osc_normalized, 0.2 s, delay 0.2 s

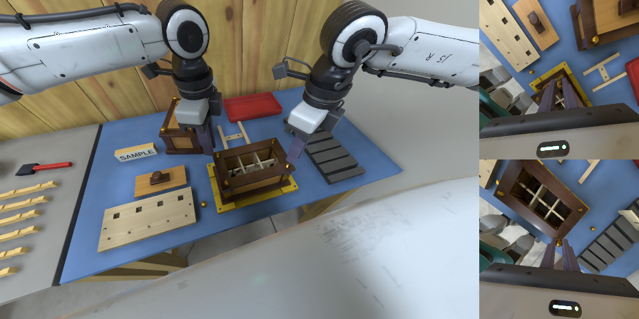R 334 -242 1008, 0 0 -100, 49 -87 0, 16. L 434 -39 1007, 0 0 -100, 90 -43 0, 17. Base. Head -19 54. Camera 139 -24 1340, 56 -19 -81, -32 -95 0

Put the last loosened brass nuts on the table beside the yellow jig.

[-0.017, -0.129, -0.105, -0.005, 0.000, -0.673, 1.00, 0.000, 0.113, -0.272, -0.008, 0.003, -0.657, 1.00, 0.000, 0.000, 0.000, 0.000, 0.000]
